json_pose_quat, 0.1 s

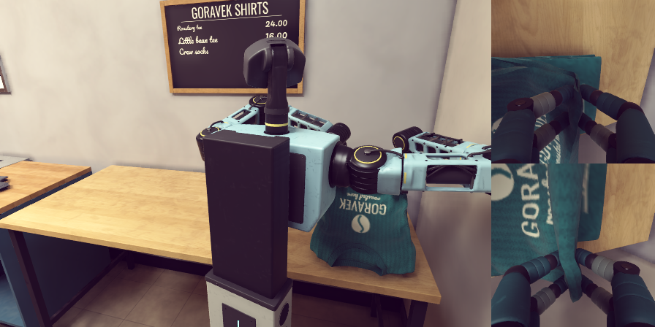R 444 -276 206, 38 9 -92, 89 22 39, 2, tips 18 -11 129, 19 7 128, -19 10 129, -19 -9 129. L 394 -72 206, 38 9 -92, 89 22 39, 1, tips 19 12 129, 19 -5 127, -19 -8 128, -19 8 128. Base. Camera -666 -364 668, 79 51 -34, 53 -85 -3
{"right": {"position": [0.444, -0.276, 0.206], "rotation": [0.124, 0.604, 0.772, 0.156], "gripper": 0.002, "thumb": [0.018, -0.011, 0.129], "index": [0.019, 0.007, 0.128], "middle": [-0.019, 0.010, 0.129], "ring": [-0.019, -0.009, 0.129]}, "left": {"position": [0.394, -0.072, 0.206], "rotation": [0.122, 0.603, 0.773, 0.155], "gripper": 0.001, "thumb": [0.019, 0.012, 0.129], "index": [0.019, -0.005, 0.127], "middle": [-0.019, -0.008, 0.128], "ring": [-0.019, 0.008, 0.128]}, "base": [0.000, 0.000, 0.000]}

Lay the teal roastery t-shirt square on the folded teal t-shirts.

{"right": {"position": [0.448, -0.274, 0.202], "rotation": [0.120, 0.605, 0.773, 0.151], "gripper": 0.000, "thumb": [0.019, 0.011, 0.116], "index": [0.019, -0.025, 0.105], "middle": [-0.019, -0.025, 0.104], "ring": [-0.019, 0.024, 0.104]}, "left": {"position": [0.398, -0.070, 0.202], "rotation": [0.118, 0.604, 0.774, 0.150], "gripper": 0.000, "thumb": [0.018, -0.010, 0.116], "index": [0.019, 0.023, 0.107], "middle": [-0.019, 0.024, 0.105], "ring": [-0.019, -0.024, 0.105]}}
